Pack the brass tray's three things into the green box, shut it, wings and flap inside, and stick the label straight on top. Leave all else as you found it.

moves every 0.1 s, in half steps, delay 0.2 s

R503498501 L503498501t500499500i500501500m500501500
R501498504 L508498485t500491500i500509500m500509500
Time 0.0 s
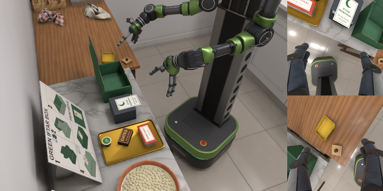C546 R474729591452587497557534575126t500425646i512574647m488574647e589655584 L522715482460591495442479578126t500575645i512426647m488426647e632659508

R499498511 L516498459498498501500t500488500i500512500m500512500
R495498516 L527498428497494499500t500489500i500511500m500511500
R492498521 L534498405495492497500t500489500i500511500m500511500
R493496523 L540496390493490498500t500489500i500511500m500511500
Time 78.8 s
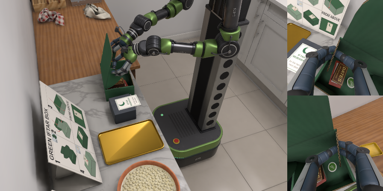C546 R454708540419559498503508600000t500500641i512514646m488515645e560672621 L464707495432559456438487578000t500506642i512495645m488487644e599673504

hold
hold
R508504499499492504500 L508508506499506503500
R515508501501486508500 L513512508498510507500
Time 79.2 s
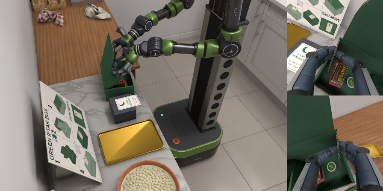C546 R454709541418557496500507600000t500500641i512514646m488515645e561672622 L465707495431558456439486578000t500506642i512495645m488487645e601673504

R520516504502480512500 L520518510497514511500
R523520505503478516500 L524522509494514513500
R523522507506478517500 L523524507492516513500m500501499
R523524505506478519500 L523526507490518514500
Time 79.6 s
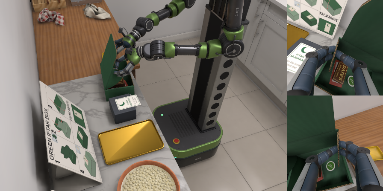C546 R457710541415552489491506599000t500500641i512515646m488514645e563671623 L467709496426553459444483581000t500506643i512495646m488488644e603672504

R522524503509478520500 L523528507488520514500
R520526504509478520500t500515491i500477490m500485493 L523530505486522515500
R520528504509478522500 L521532506482524516500t500490496i500532477m500510495
R518528503510480524500 L518532505479524519500
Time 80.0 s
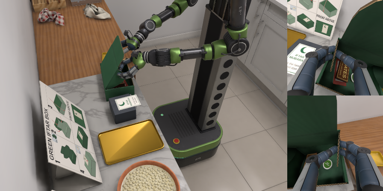C546 R460714542411542480479500598000t500500641i512516645m488514645e567670626 L472712496418544464453484587000t500507643i512494645m488488644e609671505

R518530503509480529500 L516534505477524520500
R515532501510482530500 L514536506474522523500t500488494m500504498
R513534502509484533500t500516490i500475490m500487494 L514538504472522524500
R513536500507486534500 L512538505470520524500
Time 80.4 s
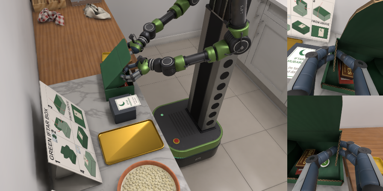C546 R464718544408529473469491595000t500500641i512517645m488513645e570669627 L475717497409529471467491594000t500508644i512494645m488493642e611670508

R512534498504488532500 L509538503470518524500
R510532499502492531500 L508534504472516524500
L504524505480510517500i500532478m500502499
R504510494 L499514504490506507500
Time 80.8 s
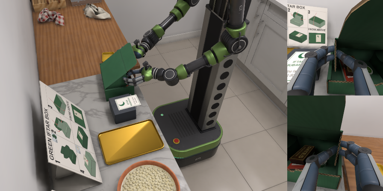C546 R466724545406511467465481592000t500500641i512518646m488513645e569670626 L478722497403510478478503597000t500508644i512493645m488493642e608671510

R502502493503498503500
Li500534477
hold
hold
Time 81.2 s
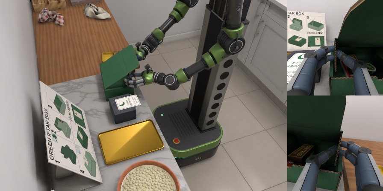C546 R466726545406505467466479592000t500500641i512518646m488513645e567670624 L478724497402503480480507598000t500508643i512492645m488493641e604672510

R504498494t500513492i500480492m500491496 L497502505t500491496i500525486m500501500
Rt500504498i500493498m500497499 L500502506t500497499i500510496
R506498494t500499500i500501500m500501500 Lt500501500i500499500m500499500
R507498496t500498500i500501500m500502500 L502502506t500502500i500499500m500498500
R508496498t500497500i500502500m500503500 L505500503t500504500i500499500m500497500
R513496502500498500500t500496500i500502500m500503500 L509496503t500505500i500498499m500496500
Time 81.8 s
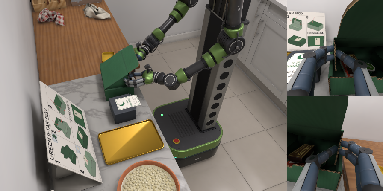C546 R467726545406505466466479592002t500499642i512521646m488515645e567670625 L478724497402504481481508598001t500508644i512489646m488492642e605672510

R530490509t500480503i500511500m500513501 L520494504t500515501i500486499m500483503
R546486519t500472503i500521499m500525500 L529490505t500514501i500484499m500478503
R538486528500496500500t500466503i500529499m500534499 L538488507t500511501m500482503
R515490535500494500500t500470501i500523500m500525500 L542486507t500506501i500495501m500495502
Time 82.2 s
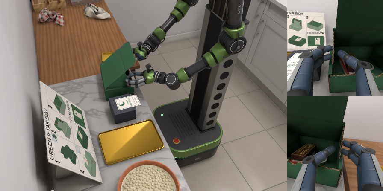C546 R470725545406505465465479591022t500487644i512528647m488524646e569670626 L480724498402504481481508598020t500518644i512481646m488481644e606671510

R480498542500488500500i500510500m500510500 L534486508499500498500i500500501m500503501
R455506548500484500500i500499500m500500501 L523486507501500496500
R438512554502480499500i500496500 L515482508502500493500
R424514563501478497500m500498500 L510472511505498488500i500501500
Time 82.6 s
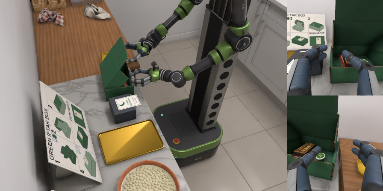C546 R471723552408504461461479589081t500453646i512552646m488550646e576668627 L487721499402505481481509598037t500527645i512473647m488472646e613670512

R412512573503474495500t500499500i500498500 L508460518505498484500
R402506582504472492500 L506446525506498479500
R397500586505472490500 L506440532507498477500
R395492584506474486500 L503436537507498477500
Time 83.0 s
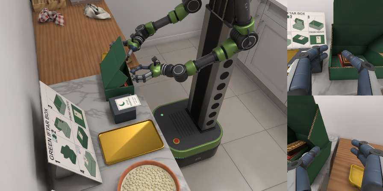C546 R457725563415506448448479582080t500451645i512549646m488548647e570671610 L489716502403513480481507598036t500527646i512474647m488474646e619667512

R397482577509476482500 L505434541509498476500
R406470560511482475500 L505436542509498476500
R418460539516486472500 L503436543509498476500
R439456511519494467500 L504438545509498476500
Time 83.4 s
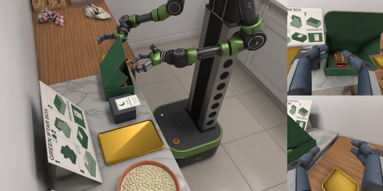C546 R439724577426516435433481572080t500451645i512548646m488548646e547674608 L489705508406529480481506598036t500527646i512474647m488474646e627664508

R456456487520500464500 L503440547509496476500
R474460464521506462500 L498442547507496477500
R485464448521510462500 L494444546507496477500
R492470437519514460500 L488450540507498477500
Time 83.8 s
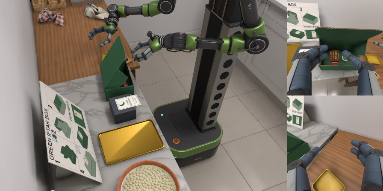C546 R428718579434538435427488568080t500451645i512548646m488548646e535673610 L490695517412543481481503598036t500527646i512474647m488474646e628664500

R496476430517516461500 L482456535507498477500
R501482424517516461500 L476460531507498477500
R503486419517516461500 L471462526507498477500
R506494414514516460500 L468466519508496479500
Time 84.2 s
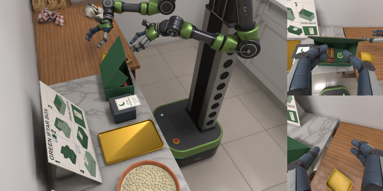C546 R427713568441561447431497573080t500451645i512548646m488548646e534673609 L487686524419556482479502598036t500527646i512474647m488474646e620667496

R507500412512516460500 L468472512506498479500
R508508409512516460500 L473478509505498484500
R510512408512516458500 L481482506504500486500
R514522405510518459500 L490490503
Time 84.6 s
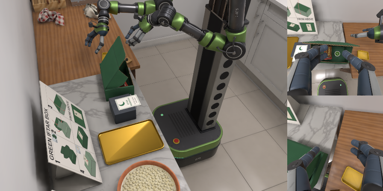C546 R428713552454579459440506579080t500451645i512548646m488548646e529672605 L481681527428567483478501598036t500527646i512474647m488474646e606672499

R516530407508518460500
R519540410508516460500
R521546415507516462500
R522550430504514467500
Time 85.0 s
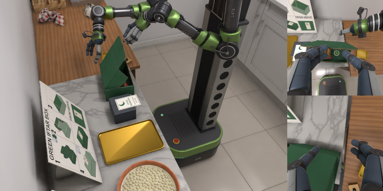C546 R430718536472591469451514586080t500451645i512548646m488548646e520669599 L479680528431571484478501598036t500527646i512474647m488474646e599673501

R522550445502512474500
R517534467
R510516486500504494500
L503498501
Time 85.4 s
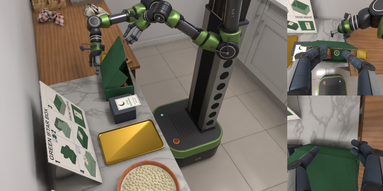C546 R434727524488596474462520590080t500451645i512548646m488548646e512666591 L479680528431571484478501598036t500527646i512474647m488474646e599673501

R503498501500500500500
hold
R502500499 L500500500
R504512499 L493502498500498500500
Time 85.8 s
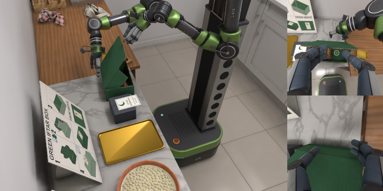C546 R435729523489596474463521591080t500451645i512548646m488548646e511665590 L479680528431571484478501598036t500527646i512474647m488474646e599673501

R507524496500498500500 L482506495
R510532497 L477510493
R508532499 L477512493500498500500
R509532501 L484512495
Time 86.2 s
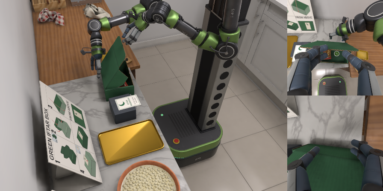C546 R435731522489596474463521591080t500451645i512548646m488548646e511665590 L477680527431571483477501597036t500527646i512474647m488474646e598673501

R509526503 L491514499
R509516501 L503514501
L511520503
L521526506
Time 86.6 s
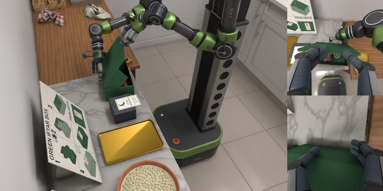C546 R436737522489596474463520590080t500451645i512548646m488548646e511665590 L474682526431571483476501597036t500527646i512474647m488474646e596673502

L528530508m500500502
L535538510
R501500502 L541546510
L539548509
